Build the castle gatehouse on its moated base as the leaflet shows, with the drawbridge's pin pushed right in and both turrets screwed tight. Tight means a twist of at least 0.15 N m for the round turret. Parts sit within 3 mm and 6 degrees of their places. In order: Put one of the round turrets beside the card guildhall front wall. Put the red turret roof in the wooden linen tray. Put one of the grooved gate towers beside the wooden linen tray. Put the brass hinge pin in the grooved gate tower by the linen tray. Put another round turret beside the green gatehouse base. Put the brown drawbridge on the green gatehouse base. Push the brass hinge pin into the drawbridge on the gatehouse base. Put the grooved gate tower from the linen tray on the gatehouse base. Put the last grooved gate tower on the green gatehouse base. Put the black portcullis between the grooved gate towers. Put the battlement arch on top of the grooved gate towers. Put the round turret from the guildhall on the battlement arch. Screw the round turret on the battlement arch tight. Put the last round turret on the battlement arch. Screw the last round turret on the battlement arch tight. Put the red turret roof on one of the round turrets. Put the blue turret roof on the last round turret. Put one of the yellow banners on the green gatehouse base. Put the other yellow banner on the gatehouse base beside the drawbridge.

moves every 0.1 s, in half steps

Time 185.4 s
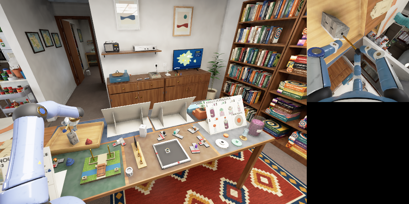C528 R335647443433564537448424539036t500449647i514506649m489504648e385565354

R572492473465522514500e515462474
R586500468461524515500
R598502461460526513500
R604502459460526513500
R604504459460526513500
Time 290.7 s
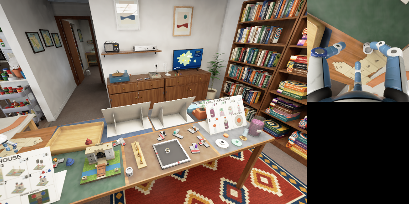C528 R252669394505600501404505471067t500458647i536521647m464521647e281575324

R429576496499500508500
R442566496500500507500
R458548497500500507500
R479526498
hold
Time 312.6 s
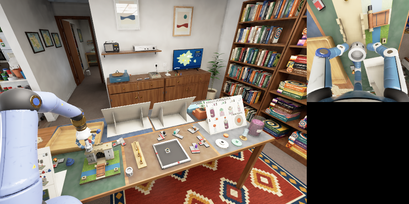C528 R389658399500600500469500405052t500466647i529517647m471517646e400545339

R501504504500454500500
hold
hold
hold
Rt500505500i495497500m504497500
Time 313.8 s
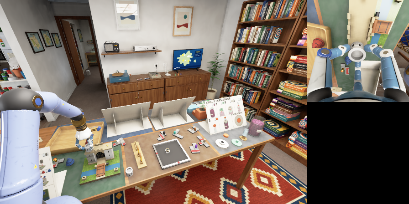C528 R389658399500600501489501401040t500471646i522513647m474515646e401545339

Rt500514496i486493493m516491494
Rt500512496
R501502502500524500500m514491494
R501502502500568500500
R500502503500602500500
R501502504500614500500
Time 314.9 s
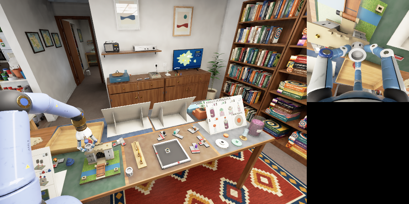C528 R389658399499600500400499499038t500473646i522513646m475515646e392546338

R504500505502616499500
R504500505500616500500e459496476
R504500505500614500500t500510497m513488494
R504500505500614500500
R505500504502614499500
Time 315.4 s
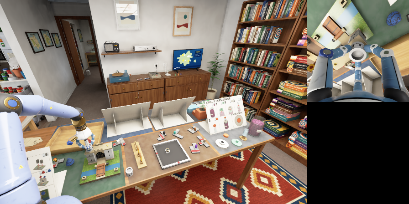C528 R389659399499600500449499586038t500473646i522513646m476515646e383548337

R505500504502616499500
R504498502500614500500e454502472
R504498502501614502500
R504498502500616500500
R506498501500616500500
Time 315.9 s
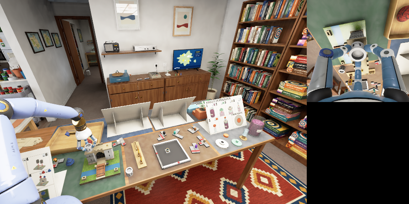C528 R389659399499600501548500588038t500473647i523513647m476515647e374552336

R504498502502614499500i484494493
R504498502502614499500e448514471
R504498502500616500500
R504498502500614500500
R503498500500614500500
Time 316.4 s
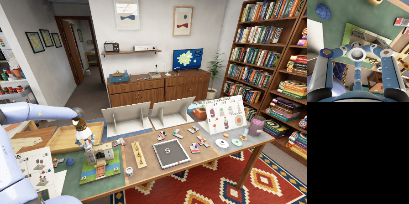C528 R389659399499600501600501503038t500472647i522513646m475514647e365558336

R501496502500614500500i486494494
R501496502500616500500e450524473
R500496503500616500500
R500496503500614500500
R500496503500614500500
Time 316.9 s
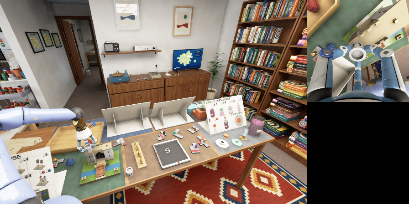C528 R389659399500600501553501416038t500473647i522513647m475514647e356566336

R498496504500614500500e458528474
R498496504500614500500
R498496504501614502500
R499496506501590502500
R501496504500546500500
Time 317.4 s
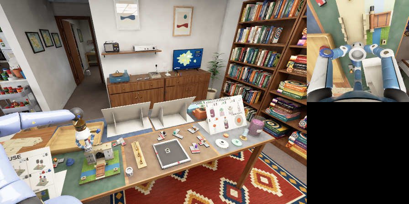C528 R389659399499600501460500408038t500473647i522513647m475514647e350574336

R501496504
hold
hold
Rt500505498i493496497m507495497
Rt500499500i500499500m501500500
Ri501500500m499500500
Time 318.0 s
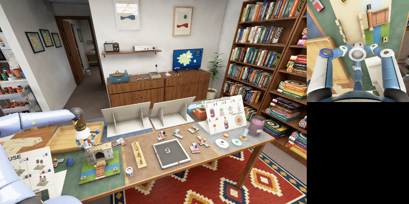C528 R389659399500600501455500410041t500471647i523513647m474515647e349574336

Rt500499500i501501500m499501500
Rt500498500i501501500m498501500
Rt500497500i502502500m498501500
Rt500495499i506503499m496502499
Ri505503499m498501499
Rt500498500
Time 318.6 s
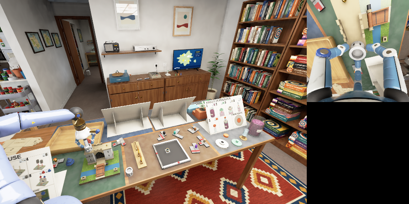C528 R389658399500600501456500410050t500466646i528516647m471517647e350574336

hold
hold
hold
R501504504500476500500e486494475
R501504504500432500500
R502502503500398500500
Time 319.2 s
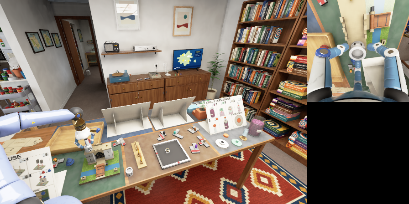C528 R389658399500600501476501403052t500466647i529517646m471517646e350573336

R502502503499388498500e510460473
R502504503499386498500
R501504504499386498500e514462475
R504502505500386500500
R504502505500386500500
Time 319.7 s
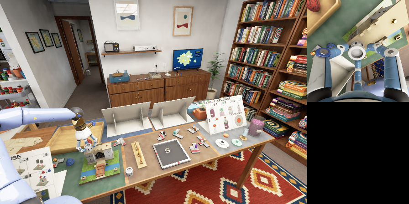C528 R389658399500600501571501429052t500466647i529517646m471517646e357564335

R502504503499386498500e519462476
R502504503499384498500
R501504504500384500500
R504502505498386501500e526464478
R502504503497386500500
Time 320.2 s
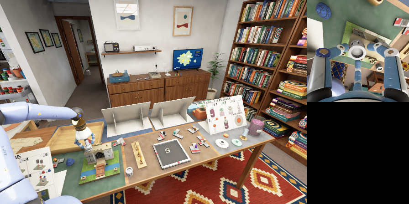C528 R389658399499600501597500525052t500466647i529517646m471517646e366556336

R501504504499386498500
R501504504500386500500
R502502503498386501500
R502504503497386500500e525472484
R502504506499386498500
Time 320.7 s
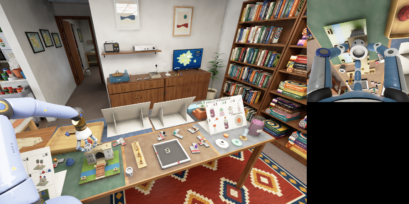C528 R389658398499600501528499596052t500466647i529517646m471517646e376550336

R501504504500386500500
R501502504498386501500
R502504503497386500500e524480485
R502504506499386498500
R501504504500386500500
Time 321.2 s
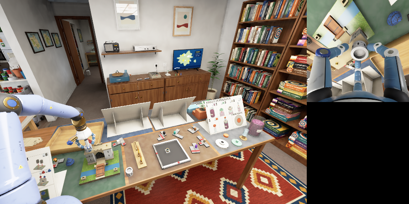C528 R389658399500600501432499573052t500466647i529517646m471517646e385547337

R502504503498386501500
R502504503497386500500e519486486
R501504504499386498500
R502502503500384500500
R502502503498384501500
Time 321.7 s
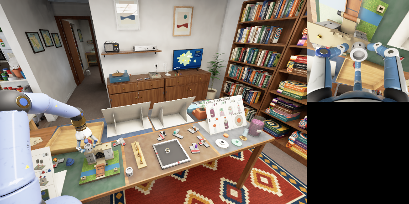C528 R389658399499600501402500478052t500466647i529517646m471517646e393545338

R504504505497386500500
R501504504499386498500e513488488
R502504503500386500500
R501504502498386501500
R502504503498412501500
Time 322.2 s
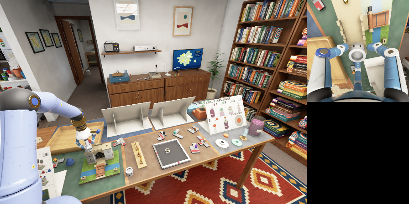C528 R389658399500600501469500405052t500466647i529517646m470517647e400545339

R501504504500454500500
hold
hold
hold
Rt500505500i496497500m504498500
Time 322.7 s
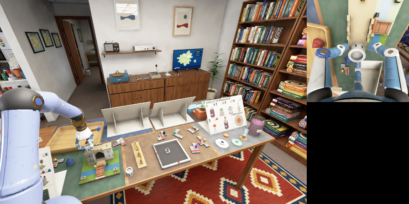C528 R389658399500600501489501401052t500466647i529517646m470517647e402545339

hold
Rt500505500m504498500
Rt500505500i496498500m499500500
Rt500505500i496498500
Rt500501500
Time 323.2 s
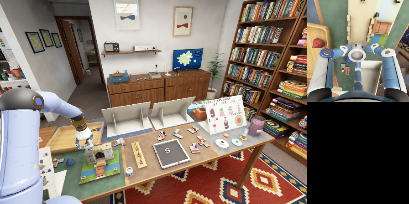C528 R389658399499600501488501401043t500473647i523514646m471517647e402545339

Ri496498500
Rt500499499i496498500
Ri496498500
Rt500503499i499499499m503499499
Rt500508498i494496497m508496497
Rt500512496i489493494m513493495
R502502503500526500500t500512496i486492494m515492495
R502502503500568500500m514492495
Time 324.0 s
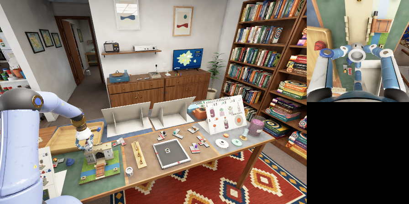C528 R389658399500600501476501403038t500474646i520511646m473516646e401545339

R502502503500602500500i487493494e462492479
R501500504500614500500
R501500504500614500500m513490495
R502502506501614502500
R502500506501614502500
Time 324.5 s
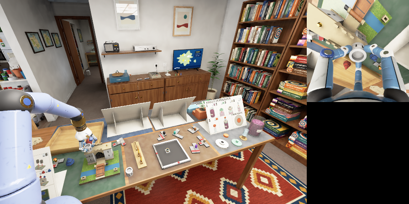C528 R389658398499600501405499469038t500475646i521512646m474518646e394545338

R503500508500616500500
R503500508500616500500e458496477
R505500506502614499500
R505500506502614499500i485494494m511489496
R506500505500616500500
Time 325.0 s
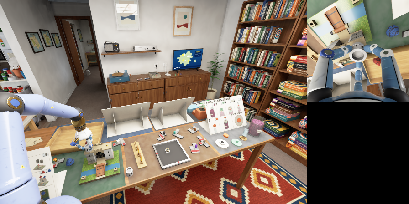C528 R388659399499600501425499566038t500476646i521513646m474518646e386547337

R508500504500616500500
R508500504502616499500e458500474
R508500504502614499500t500508497m511488495e454502472
R508498501500614500500e455502474
R508498501500616500500
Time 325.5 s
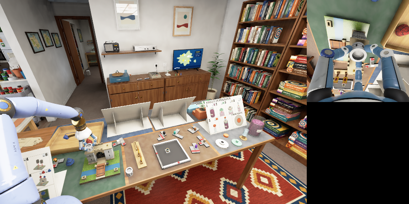C528 R389659399499600501519499598038t500475646i522513647m474517647e377550337

R507500502500616500500i483492493
R504498502500616500500
R504498502500614500500
R504498499500614500500e450514470
R504498502502616499500
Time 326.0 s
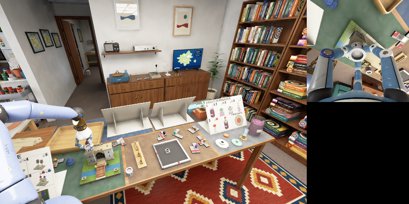C528 R389659399499600501594501534038t500474647i521512647m473515647e368555336

R504498502502616499500
R501498502500614500500
R501498502500614500500
R500496503500614500500e450524473
R497496502500614500500
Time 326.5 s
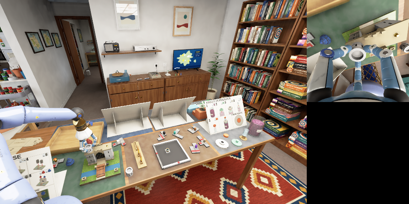C528 R390659399500600501577501436038t500474647i521513647m473516647e359563336

R497496502500614500500
R498496504501616502500
R498496504501616502500e458528474
R498496504501614502500
R496496505500614500500t501510496i484493492m512491494
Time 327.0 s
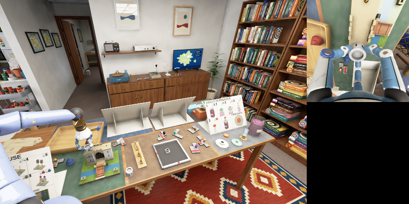C528 R389659398500600501484501401038t500475647i521513647m473516647e351572336

R499496506500590500500
R499496506500546500500
hold
hold
R501496504500500503500t501508497i488495495m509493496
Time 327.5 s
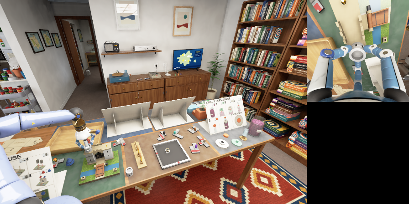C528 R389659399500600500455501411038t500475647i521513647m473516647e349575336

Rt500503499i496498498m503498499
Rt500499500i501500500m499500500
Rt500499500i501501500m499500500
Rt500498500i501501500m498501500
R501502504t500498500i501501500m498501500
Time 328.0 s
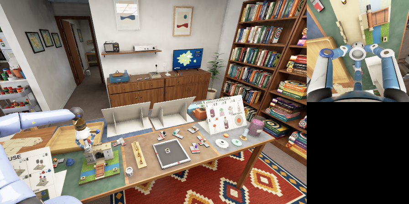C528 R389658399499600501455500411043t500472647i523514647m472517647e350574336

Rt500494500i506503500m495503500
Rt500494500i506503499m497502500
Rm499500500
Rm502498500
hold
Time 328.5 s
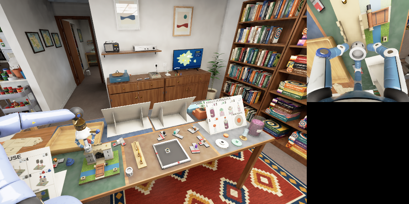C528 R389658399499600501455500411053t500466647i529517646m469518647e350574336

hold
R502502503500494500500
R502504503499460498500e487488472
R501504504499422498500
R501504504500402500500
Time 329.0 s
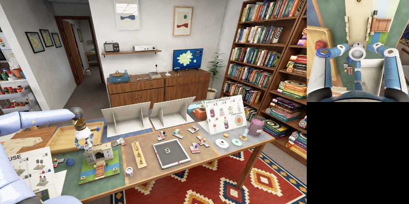C528 R389658399500600500490500400052t500466647i529517646m470517647e351572336

R502502503500398500500e505464471
R502502503500398500500
R501504504499398498500
R502504503499400498500
R502504503500400500500e512464473
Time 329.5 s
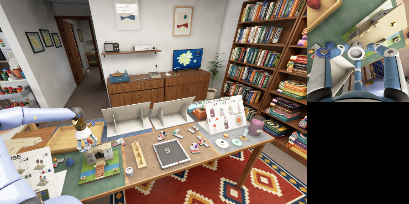C528 R389658399500600501573501432052t500466647i529517646m470517647e357564336

R501504504500400500500
R501504504500398500500
R504502505499398498500
R504502505499406498500e518468477
R501502504500440500500
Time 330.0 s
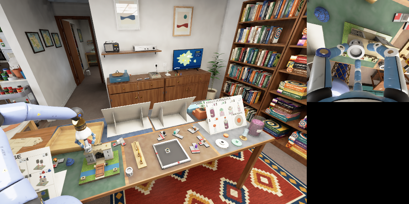C528 R389658399500600501599500512052t500466647i529517646m470517647e364558336

R500504503498476501500
hold
hold
hold
hold
Rt500506500i496497500m505497500
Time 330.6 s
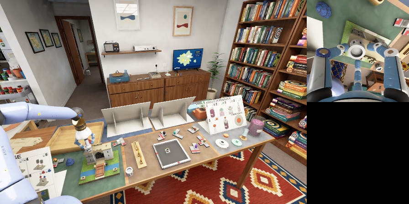C528 R389658399500600501599500516052t500466647i529517646m470517647e365557336

hold
Rt500501500m505497500
Ri496498500m505497500
Rt500499499i496498500m505497500
Ri496498500m505497499
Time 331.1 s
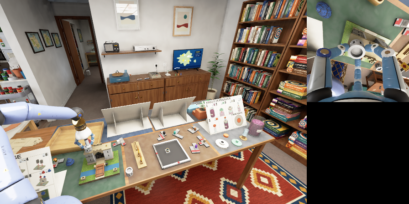C528 R389658399500600501599500516041t500466647i524514646m478513647e365557336

Ri496498500m505497499
Rt500504499i498499499m503498499
Rt500508498i493496497m508495497
Rt500513496i488493494m513493494
R501502504500522500500i487492494m514492493
R501502504500560500500
R501502504500590500500
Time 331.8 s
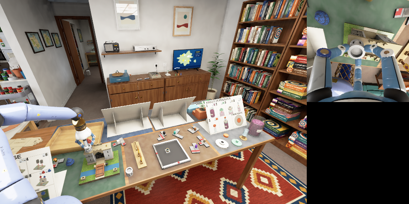C528 R389658398500600500599500489038t500468646i522512646m480513646e364558336

R502502506503600500500m512491494e455520474
R500500507503600500500i487494495m512490494
R500500507500600500500
R502500509500602500500
R503500508500602500500i486497495m511486493
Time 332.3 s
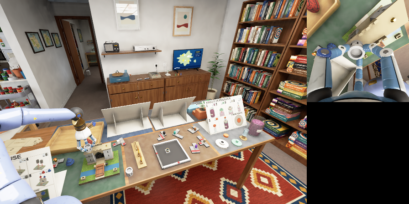C528 R389658398500600500553501415038t500469646i523509646m481517647e356565335

R502502506500582500500i486500495m510483493e464520475
R503502508502542499500
Ri486503495m508479492
R500502507500502500500i486505496m508478492
hold
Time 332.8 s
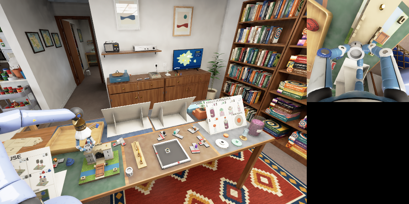C528 R389658398500600500528500404037t500470646i520509645m481519647e353569336

Ri486506496
Ri491500497
hold
hold
Rt500510497i494497498
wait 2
Rt500505499i497499499m506491497
R500502507t500501500i499500500m501500500
Rt500499500i501501500m499500500
Rt500498500i501501500m498500500
Rt500497500i502501500m497499500
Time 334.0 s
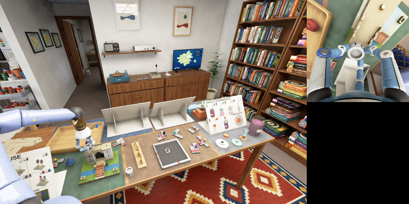C528 R389658399500600500528500404040t500468646i518516646m480521647e353569336

Rt500497500i502501500m497499500
Ri503501500m496500500
Rt500500499m497500499
Rt500502500i502501500
Rt500501500i506501500m495499500
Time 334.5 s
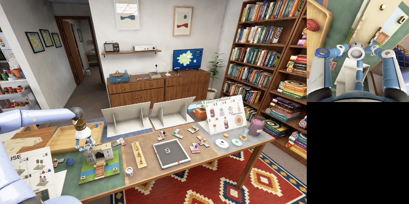C528 R389658399500600501528501404045t500466646i521517646m476521646e353569336

Ri507501501m495498501
Ri507500501m496497500
Rm498498500
hold
R501492504
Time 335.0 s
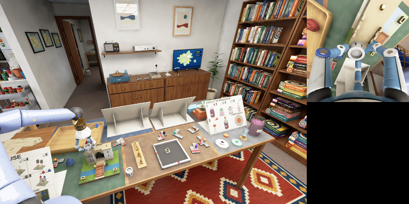C528 R389658399500600500528501404050t500467646i528517646m471518647e353569336

R500474503t500499500i501500500
R501460502
R502456503
R504466505
R501486504
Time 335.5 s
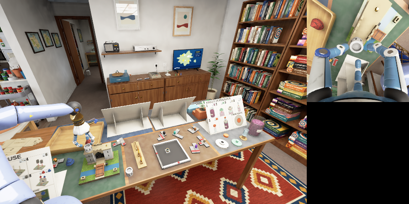C528 R389649399500600501528501404051t500466646i529517647m471517647e355564333

R501500504
hold
hold
hold
R520508497500488500500t500497500i503502500m496501500
R544512489500474500500t500492500i507504500m492504500
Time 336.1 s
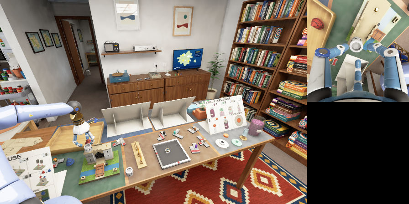C528 R390648398500600501531501405053t500465646i529517647m471518647e355564333

R571516481498456501500e518470487
R589520475498444501500
R597522472500438500500m498501500
R598522471499436498500
R598522471499434498500
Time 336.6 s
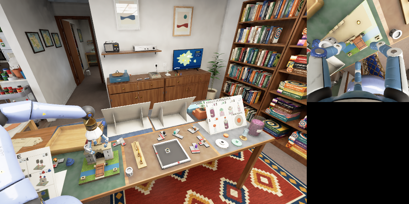C528 R412653391499600501572501430067t500458646i536521647m464521647e368556338

R598522471499436498500
R598522471499436498500e554470499
R597524472499436498500e554474499
R592528473499436498500e556476501
R586534475500436500500e557480502
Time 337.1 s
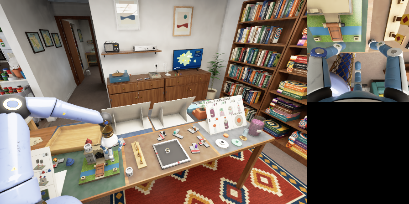C528 R437658383500600500598500481068t500458646i536521647m464521647e387552344

R577546479500436500500
R568560484499436498500
R555578486499436498500
R544588489500438500500
R532576493500448500500
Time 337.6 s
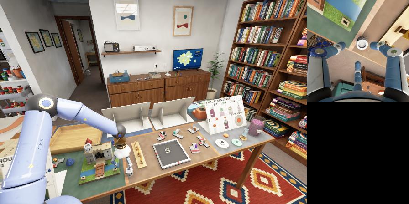C528 R453675377500600500593501538068t500458646i536521647m464521647e405556353

R522556496500462500500
R513532500502480499500
hold
R502504503500500500500
hold
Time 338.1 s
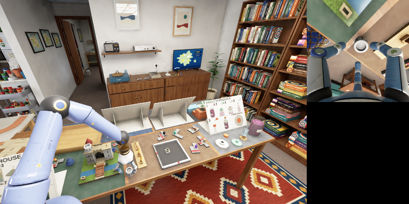C528 R456682376500600500585500553068t500458646i536521647m464521647e411559356

hold
hold
hold
hold
R504502505
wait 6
R506520511t500504500i497498500m504498500
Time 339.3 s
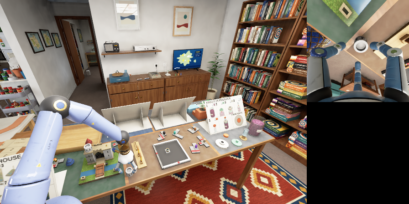C528 R456682377500600500585500553068t500458646i536521647m464521647e411559356

R510536517500498500500t500503500i496497499m505497499
R512540519t500501500i498499500m502499500
R509534516t500501500i498499500m502499500
R504528509t500506499i493496499m507496499
R504522505t500501500i499499500m501499500e492496496
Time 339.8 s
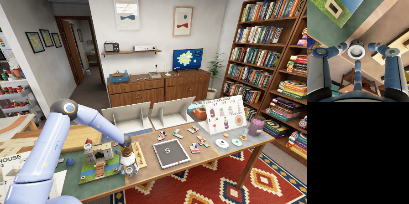C528 R458691379500600500584500554055t500463646i530518646m470517646e414566360

Rt500505500i494496499m506496499
R501506504t500498501i503502501m497502501
hold
R502504503
Rt500499500i502501500m498501500
hold
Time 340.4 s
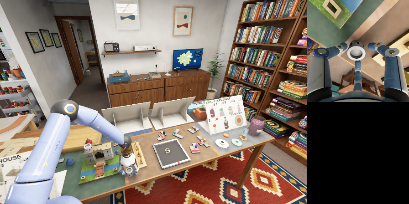C528 R458691379500600500584500554059t500462647i532519647m468519647e414567361

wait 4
Rt500505500i496498500m504497500
hold
Rt500505500i496498500m504498500
Rt500505500i496497500m505498500
Rt500505500i496497500m505498500
